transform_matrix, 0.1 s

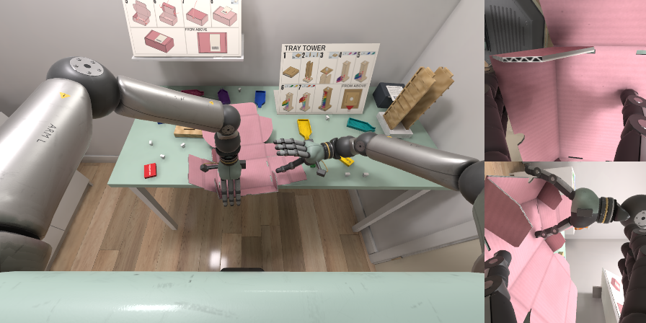R 525 -133 918, -13 98 -15, -2 15 99, 126, tips 0 -75 145, 23 74 147, 0 74 147, -23 73 147. L 475 40 825, -11 -1 -99, 99 6 -11, 126, tips 0 76 144, 23 -74 146, 0 -74 147, -23 -74 146. Base. Head 0 56. Camera 123 -3 1504, 56 0 -83, 0 -100 0
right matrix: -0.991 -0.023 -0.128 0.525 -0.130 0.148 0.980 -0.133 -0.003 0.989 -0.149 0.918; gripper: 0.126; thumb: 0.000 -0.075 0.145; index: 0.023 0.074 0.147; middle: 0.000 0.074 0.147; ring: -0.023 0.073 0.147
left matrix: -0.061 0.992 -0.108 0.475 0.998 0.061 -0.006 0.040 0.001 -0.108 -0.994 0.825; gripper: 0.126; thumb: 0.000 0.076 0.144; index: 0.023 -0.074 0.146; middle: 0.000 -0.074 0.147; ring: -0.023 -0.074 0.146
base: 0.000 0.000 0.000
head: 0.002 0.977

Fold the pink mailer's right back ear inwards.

right matrix: -0.996 -0.056 -0.070 0.564 -0.079 0.192 0.978 -0.156 -0.041 0.980 -0.195 0.916; thumb: 0.000 -0.076 0.145
left matrix: -0.066 0.988 -0.142 0.474 0.998 0.066 -0.003 0.045 0.006 -0.142 -0.990 0.817; gripper: 0.118; thumb: 0.000 0.064 0.148; index: 0.023 -0.063 0.150; middle: 0.000 -0.072 0.148; ring: -0.023 -0.074 0.147
base: 0.000 0.000 -0.001
